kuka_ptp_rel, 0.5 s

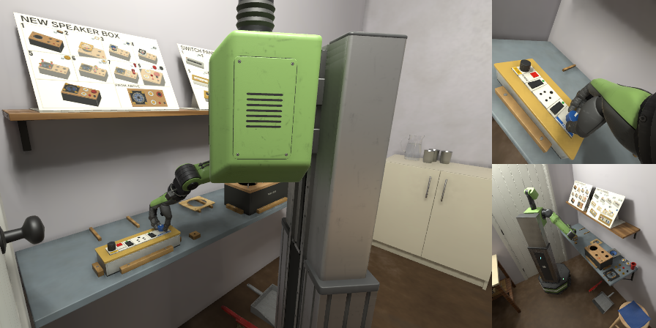R joints -38 46 130 -66 71, 306 -344 833, 2 1 -100, 84 -54 2, 17, tips 15 30 124, 23 62 125, 6 62 125, -10 44 56. Torso joints 744. Base. Camera 119 477 1271, -12 -96 -25, -99 12 3

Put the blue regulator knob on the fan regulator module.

PTP_REL {A1 0.16, A2 -0.59, A3 -0.52, A4 0.41, A5 -0.58}
GRIP(1.9)
